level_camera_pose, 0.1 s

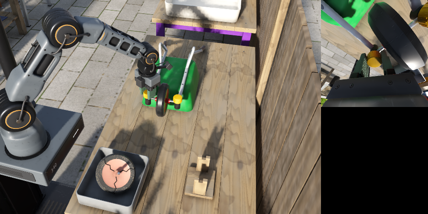R -45 870 1031, 0 100 0, 70 0 -72, 33. Camera 1026, 1 68 74, 100 -1 0
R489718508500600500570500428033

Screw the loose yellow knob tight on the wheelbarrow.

R489718508500600500567500425048
